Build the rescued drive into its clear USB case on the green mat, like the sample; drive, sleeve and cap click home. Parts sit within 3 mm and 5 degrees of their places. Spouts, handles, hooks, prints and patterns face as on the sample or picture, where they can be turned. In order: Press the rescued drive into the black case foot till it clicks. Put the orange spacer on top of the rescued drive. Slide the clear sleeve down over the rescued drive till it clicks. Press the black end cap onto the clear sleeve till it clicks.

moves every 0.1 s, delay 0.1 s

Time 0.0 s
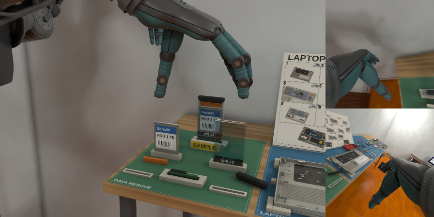C516 R513519364514599510597488478096t515488623i521606624m504606625r487607622e414507312 L498512506509599492502492400096t515512623i521394624m504394625r487393622e426444541

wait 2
Ri501500500r500489501
Ri502500500m501500500r500458494
Ri502500500m502500500r502437467
Rm502500500r503450448
Rr502478458
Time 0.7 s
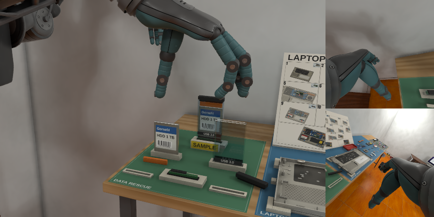C516 R513519364514599510597488478096t515488623i523605624m505606625r488562613e414507312 L498512506509599492502492400096t515512623i521394624m504394625r487393622e426444541

Rr501496479
Rr500499493
Rr500500495
R500500501
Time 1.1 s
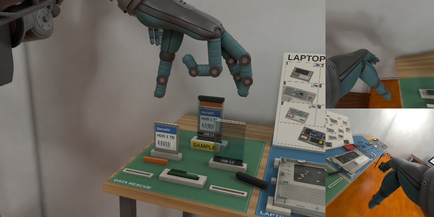C516 R513519364514599510597488478096t515488623i523606624m506606625r490539570e414507312 L498512506509599492502492400096t515512623i521394624m504394625r487393622e426444541

R500500503502499500500r500501498
R500501507504499500500e499499499
R500502512507498499500e498499498
R499501518511497499500e498499498
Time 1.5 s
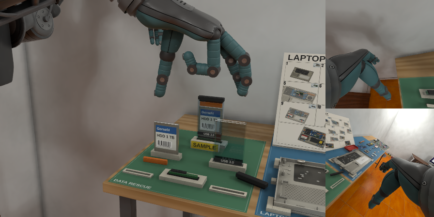C516 R513519366514598513597489479096t515488623i523606624m506606625r490540566e414507312 L498512506509599492502492400096t515512623i521394624m504394625r487393622e426444541

R498502522514497500500e498499498
R497500526517497500500e497498497
R496499530520497501500e496496496
R494497533524497502500e496496496
